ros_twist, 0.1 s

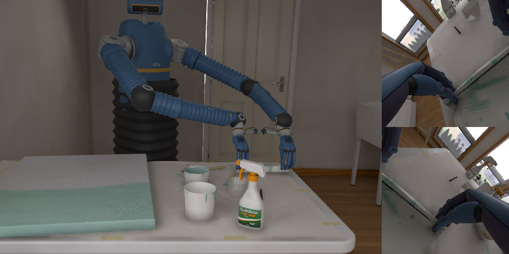R 761 -21 30, 0 0 -100, 76 -66 0, 6, tips 14 18 145, 22 39 141, 6 40 141, -10 42 138. L 894 133 29, -1 0 -100, -76 65 0, 5, tips 15 -20 145, 23 -39 141, 6 -40 142, -10 -42 138. Camera 1716 -1379 567, -68 71 -21, 72 69 2

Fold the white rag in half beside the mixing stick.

right_twist: {linear: {x: 0.016, y: -0.010, z: -0.004}, angular: {x: 0.00, y: 0.00, z: 0.00}}
right_gripper: {position: 0.000}
right_thumb: {thumb_x: 0.000, thumb_y: 0.000, thumb_z: 0.000}
right_index: {index_x: 0.000, index_y: 0.000, index_z: 0.000}
right_middle: {middle_x: 0.000, middle_y: 0.000, middle_z: 0.000}
right_ring: {ring_x: 0.000, ring_y: 0.000, ring_z: 0.000}
left_twist: {linear: {x: 0.008, y: -0.019, z: -0.008}, angular: {x: 0.00, y: 0.00, z: 0.00}}
left_gripper: {position: 0.000}
left_thumb: {thumb_x: 0.000, thumb_y: 0.000, thumb_z: 0.000}
left_index: {index_x: 0.000, index_y: 0.000, index_z: 0.000}
left_middle: {middle_x: 0.000, middle_y: 0.000, middle_z: 0.000}
left_ring: {ring_x: 0.000, ring_y: 0.000, ring_z: 0.000}
